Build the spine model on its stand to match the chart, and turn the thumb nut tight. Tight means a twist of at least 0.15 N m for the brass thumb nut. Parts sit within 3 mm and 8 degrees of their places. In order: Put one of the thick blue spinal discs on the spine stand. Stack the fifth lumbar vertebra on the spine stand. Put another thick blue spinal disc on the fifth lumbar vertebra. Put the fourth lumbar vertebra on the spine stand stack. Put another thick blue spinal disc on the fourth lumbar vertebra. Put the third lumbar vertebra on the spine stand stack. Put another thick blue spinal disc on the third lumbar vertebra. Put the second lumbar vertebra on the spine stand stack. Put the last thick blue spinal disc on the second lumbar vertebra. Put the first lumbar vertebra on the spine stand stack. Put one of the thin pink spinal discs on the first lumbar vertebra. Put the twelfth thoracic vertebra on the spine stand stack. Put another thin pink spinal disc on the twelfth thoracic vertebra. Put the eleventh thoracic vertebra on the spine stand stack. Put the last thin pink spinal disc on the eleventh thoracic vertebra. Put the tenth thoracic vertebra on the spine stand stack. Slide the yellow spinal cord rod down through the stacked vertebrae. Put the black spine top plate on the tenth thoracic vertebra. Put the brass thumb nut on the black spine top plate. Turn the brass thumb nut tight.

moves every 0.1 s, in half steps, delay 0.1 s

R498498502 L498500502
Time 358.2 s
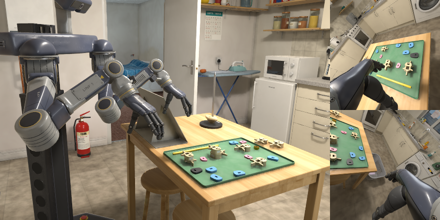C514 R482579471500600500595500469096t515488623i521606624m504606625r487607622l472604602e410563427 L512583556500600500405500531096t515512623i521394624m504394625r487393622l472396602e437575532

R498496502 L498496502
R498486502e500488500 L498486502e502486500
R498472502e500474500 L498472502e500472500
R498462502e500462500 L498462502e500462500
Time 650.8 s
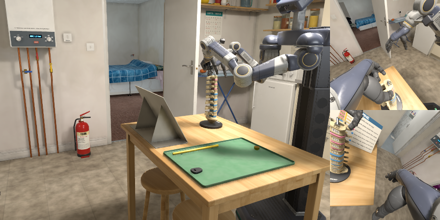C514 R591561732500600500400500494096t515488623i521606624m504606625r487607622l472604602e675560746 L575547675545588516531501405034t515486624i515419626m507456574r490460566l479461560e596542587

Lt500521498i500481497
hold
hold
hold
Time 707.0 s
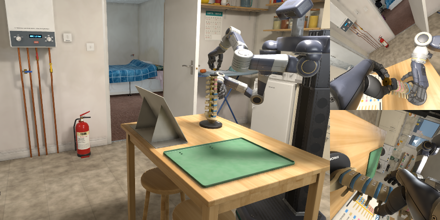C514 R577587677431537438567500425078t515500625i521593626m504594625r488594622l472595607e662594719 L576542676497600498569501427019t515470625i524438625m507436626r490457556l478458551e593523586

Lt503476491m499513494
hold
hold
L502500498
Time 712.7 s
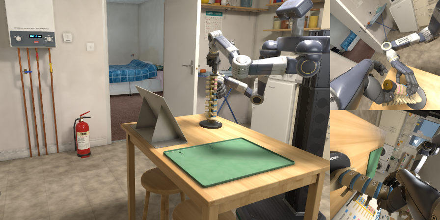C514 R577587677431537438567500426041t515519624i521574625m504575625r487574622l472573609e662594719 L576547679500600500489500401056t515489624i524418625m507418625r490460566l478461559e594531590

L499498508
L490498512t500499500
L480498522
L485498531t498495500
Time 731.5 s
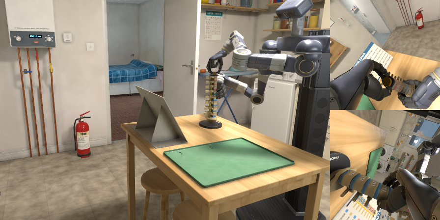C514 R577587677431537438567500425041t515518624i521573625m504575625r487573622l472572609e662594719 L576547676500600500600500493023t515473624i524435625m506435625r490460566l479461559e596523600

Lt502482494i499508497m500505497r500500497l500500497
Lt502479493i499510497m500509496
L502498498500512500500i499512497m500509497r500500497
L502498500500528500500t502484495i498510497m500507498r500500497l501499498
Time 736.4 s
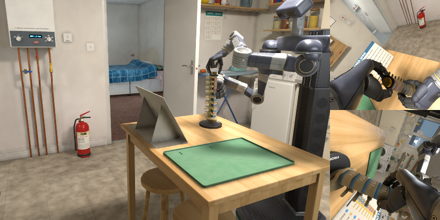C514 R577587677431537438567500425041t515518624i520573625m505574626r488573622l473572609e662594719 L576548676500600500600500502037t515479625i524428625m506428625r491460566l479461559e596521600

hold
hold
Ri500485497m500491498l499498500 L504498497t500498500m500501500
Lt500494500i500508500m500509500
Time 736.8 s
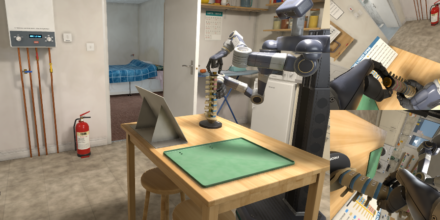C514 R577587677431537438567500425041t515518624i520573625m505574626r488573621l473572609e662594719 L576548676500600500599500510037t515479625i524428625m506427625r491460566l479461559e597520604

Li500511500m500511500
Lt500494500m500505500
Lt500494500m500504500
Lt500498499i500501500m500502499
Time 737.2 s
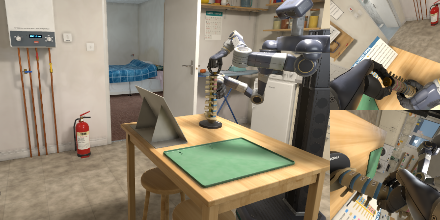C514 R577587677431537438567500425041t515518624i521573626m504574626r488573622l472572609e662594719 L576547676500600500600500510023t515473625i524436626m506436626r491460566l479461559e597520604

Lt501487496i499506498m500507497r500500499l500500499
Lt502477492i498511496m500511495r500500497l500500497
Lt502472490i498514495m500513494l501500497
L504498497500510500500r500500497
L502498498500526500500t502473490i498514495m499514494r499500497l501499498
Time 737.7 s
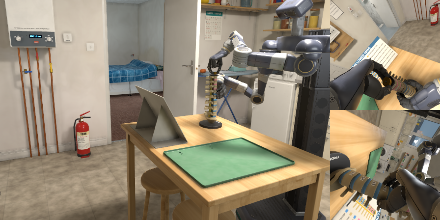C514 R577587677431537438567500425041t515518624i521573626m504575626r488573622l472572609e662594719 L576548676500600500600500509019t516471624i524438625m507437625r491460563l479461557e597520604

L502498500500552500500l500500498e485504452
L504498499500582500500r500500497l500500498
L504500499500602500500t498473489i497514495m500512495r500499497l500500498
L506500499502608500500t496473490m500509496l500499498
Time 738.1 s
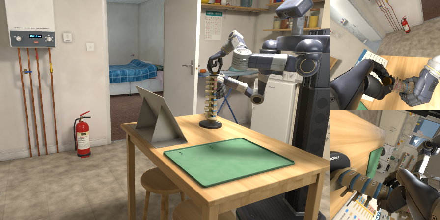C514 R577587677431537438567500425041t515518624i521573626m504574626r488573621l472572609e662593719 L575548676500600499593499462017t520471624i524436625m505441624r490460560l479461554e595522594

L508498501502606500500e494540444
Rl501497500 L509498503502604500500t494476491i498518494m500505497r500499498l500499498e498534468
L508498501502604498500e501530494
L508498499500604498500t495478492i499516495
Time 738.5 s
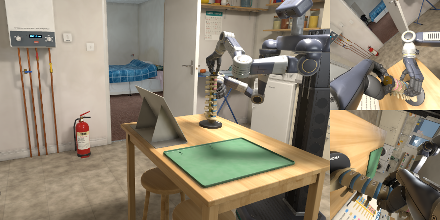C514 R577587677431537438566500425041t515518624i521574626m504575626r488573622l472572609e662593719 L575548676500600500538500408017t519470624i523434626m505442624r490459557l478459552e593530582

L508498499500604500500t495479493i499517495m501506498r499499499l500499499
L509500496500606500500i498519494
L509498496500602498500t490480493m501504499r500499499
Rt501528492i500484496m500490497l500498500 L511500496500588498500t495485495i498515496m500499500
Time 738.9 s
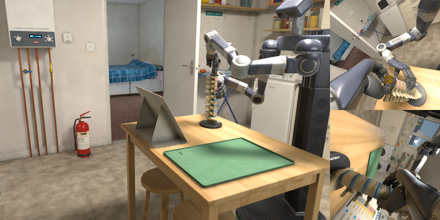C514 R578587677431537438567500425041t515519624i521574626m504575626r488574622l473573609e662594719 L574548676499600500463500407013t516467623i524433626m506445623r490458556l478458551e594532590

L511500496500576498500t496489496i499513496m500494502
L511500492498562498500t503499500i500509498m501491504r500499500
L510500490496534499500t504502501i500508498m500498501
Lt507499500m500502499
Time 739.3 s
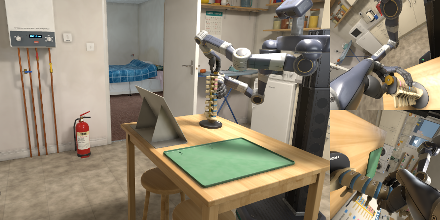C514 R578586677431537438567500426041t515519624i521574626m504576626r488574622l473574609e662594719 L575547677500600502423501436011t509464622i523436626m506440625r490457556l478458551e598523607

Lm500503498
Lt506498499i500505498m500500499
L504498497500500500500t506497500
Li500506498
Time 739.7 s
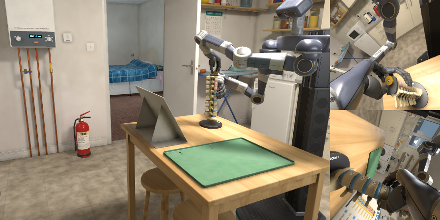C514 R578586677431537438567500426041t515519624i521574626m504576626r488574622l473574609e662594719 L575547677500600502422501438011t510465622i523436625m506442623r490457556l478458551e599522609

Lt506496500i499507499m500501500
Lt505495499m500502500
hold
Li500507498
Lt505500500i500502499m500496501r500501502l500501501
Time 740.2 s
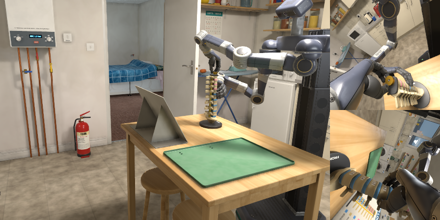C514 R577587677431537438567500426041t515519624i521574626m504575626r488574622l473573609e662593719 L575547678499600503422501438010t510465623i523437626m506444623r490457556l478458551e600521609

Lt505511502i501493500m500486502r500501504l501501503
Lt505517502i500487500m500480502r500504507l501502507
Lt506518501i500487499r500502508l501501505
Lt502511500
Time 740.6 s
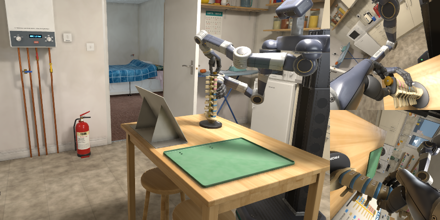C514 R577587677431537438567500425041t515518624i521574626m504575626r488574622l473573609e662593719 L575547677500600502422501438034t514477625i524428626m506428625r490460561l479460556e600521609

Lt500504500i500497500l500500502
hold
Lr500500501l500500502
hold
Ll500501501
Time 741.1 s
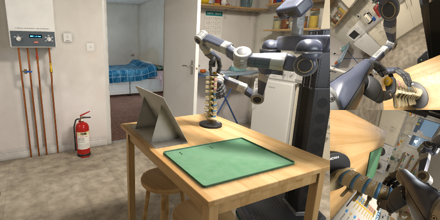C514 R577587677431537438567500425041t515518624i521574625m504575626r488573622l473573609e662593719 L575547677500600501422501438046t515484625i524422626m506423626r490460566l479460559e600521609

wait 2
L505500493498478500500t500496500i500504500m500504500
L504502491498452498500t500495499i500503499m500503499
L504502491500432498500t501486498i500507499m500507498r500500498l501499498
L505498495500418500500t500497500i500502500m500502500r499500500l501500500e479544420
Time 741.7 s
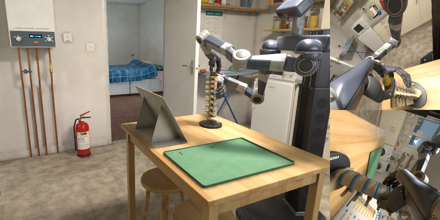C514 R577587677431537438567500425041t515518624i521574625m504575626r488573622l473573609e662593719 L575548676500600500434500425041t515481624i524425626m506426625r490460566l478461559e597526603

L504498497500412500500t501490498i499506499m500506499r500500498l500500499
L504498499500410500500t499505501i500499500m500498501r500500501l500500501
L506498499500408500500
L506498499500408500500e497488470
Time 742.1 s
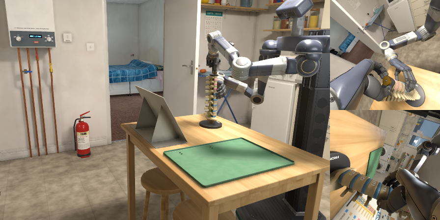C514 R577587677431537438567500425041t515518624i521574625m504575626r488573621l473573609e662594719 L575548676500600500494500400028t516473623i523430625m506430624r490460565l479461559e593534587

L504498499502408498500
L504498499502412500500t500501500
L504498499500442500500
hold
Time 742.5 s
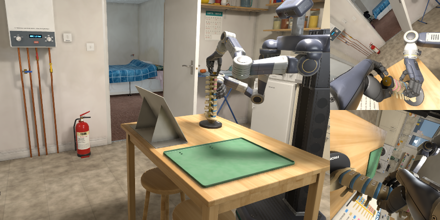C514 R577587677431537438567500425041t515518624i522574625m504575626r488573621l473573609e662593719 L576548676500600500559500419037t515479624i524427625m506427625r490460566l479461559e593531584

hold
hold
Lt500496500i500502500m500503500
Lt500488500i500510500m500512500
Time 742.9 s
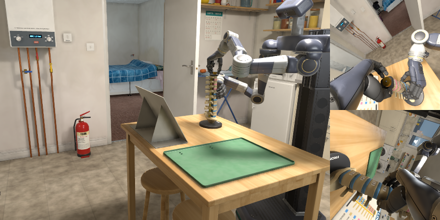C514 R577587677431537438567500425041t515518624i522574625m504575626r488573621l473573609e662593719 L576547676500600500566500425037t515479624i524427625m506427625r490460566l479461559e593530585

Lt500488500i500511500
Lt500496500i500508500m500504500
Lt501490497i499502499m500503498r500500499
Lt504472488i498510496m500511494r500500497l500500498
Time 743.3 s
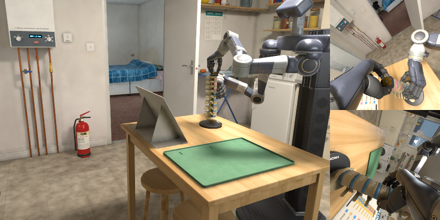C514 R577587677431537438567500425041t515518624i522574625m504575626r488573621l473573609e662593719 L576547676500600500566500425022t514472625i524435626m506435626r490460566l479461559e593530585

Lt505461481i497516493m499517491
Lt506461480i498518493m499517491r500500497l501500497
Lt507459478i497520492m499519490r500500497
L502498500502510500500r500500497l501499498
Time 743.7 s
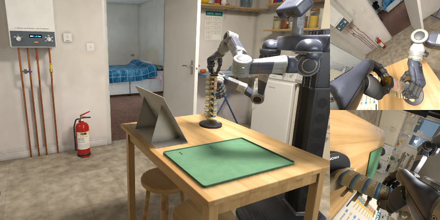C514 R577587677431537438567500425041t515518624i522573625m504575626r488573621l473572609e662593719 L576548676500600500566499425018t514468623i524435625m506436624r490460563l479461557e593530585

L502498500502522500500i497520492r500500497l501499498
L502498500500538500500r500500497l500500498
L504498499500550502500l500500498e500512490
L504498501502556500500i498522491m499517491r500499497l500500498
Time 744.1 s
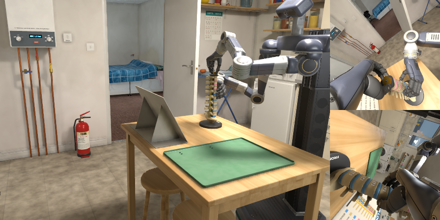C514 R577587677431537438567500425041t515518624i522573625m504574626r488573621l473572609e662593719 L576548676500600500548499413017t517468623i523434625m506438624r490460559l479460554e593532584

L506498501502558500500
L508498501500560500500t499461479m500514493l500499498
L508498501500560500500
L508496501502560500500t495463479i498525490r499499499
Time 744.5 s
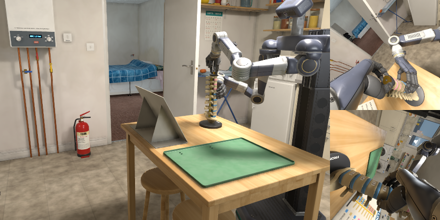C514 R577587677431537438567500425041t515518624i522573625m504575626r488573621l473572609e662593719 L575548676500600500508499400014t523466623i523433625m504441623r491459557l479459552e593534584

L508496501502558500500t493464480l500499499
L510496500500538500500t490465480r499499499
L510496500500516500500
Lt486466481i496525490m502509496r500498499
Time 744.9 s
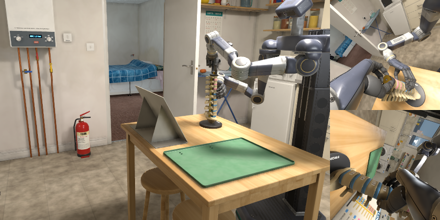C514 R578587678431537438567500425041t516518624i522574625m504575626r488573621l473573609e662593719 L575548676500600500477500403011t528464622i524433625m504443622r490458556l478458551e594534590

hold
L504498497500500500500t485466481r500499500
hold
hold
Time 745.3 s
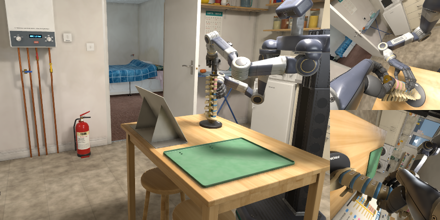C514 R578587678430537439566500425041t516518624i522574625m504575626r488573621l473573609e663593719 L575548676501600501477501403012t528464622i523432625m505443623r490457556l478458551e594534590

hold
L502498498500500500500
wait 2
Rt500528493i498484497m500490497r501497500 Lt485465480m501508495
L504498497
Lt492481493i499514496m500504498
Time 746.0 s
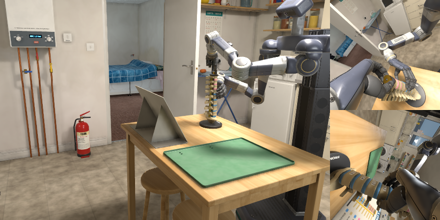C514 R577587677430537439566500425041t516518624i521574626m504575626r488573622l473573609e662593719 L574548676501600501478501402012t527464622i523432625m505443623r490457556l478458551e594534590

Lt501500500i500501500m500501500
Lt500502500i500499500m500499500
Lt499503500i499497500m500497500
Lt498503500i499497500m500495500
Lt495510501i500492500m501488502r500501502l500501501
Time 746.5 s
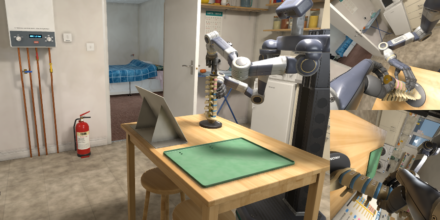C514 R577587677431538439566500425041t516518624i520574626m504575626r488574622l473572609e662593719 L574548676501600501478501402016t529467622i523430625m504442622r490457556l478458551e594534590

Lt490513501m501485502r500503503l501503503
Lt490510502i501496500m502485502r500501505l500501504
Lt492504501i500502500m501493501r500501503l500501503
Li500505500m501499501r500500502l501500506
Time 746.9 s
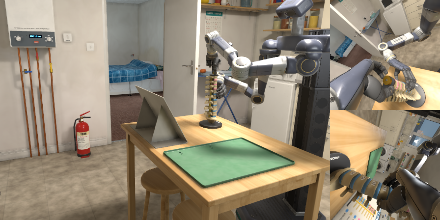C514 R577587677431537438566500425041t515518624i520574626m504575626r488573622l473572609e662593719 L575548676501600500477501403039t520478624i523422625m505427624r490459559l478460553e594534590

L504498497500492500500t497500500m500502500r500499504
L508498499500472500500m500502500r500499504
L510498498500446500500
L506498497500426500500r500500502
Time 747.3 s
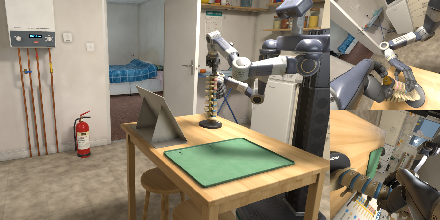C514 R577587677431537438567500425041t515518624i520574626m504575626r488573622l473572609e662593719 L575548676501600500487500401038t516479624i523427625m506426625r490458563l479460559e594534588

L504498497500416500500r500501501
L504498499500414500500e497476492
L504498499500434500500r500501501
L502496498500468500500
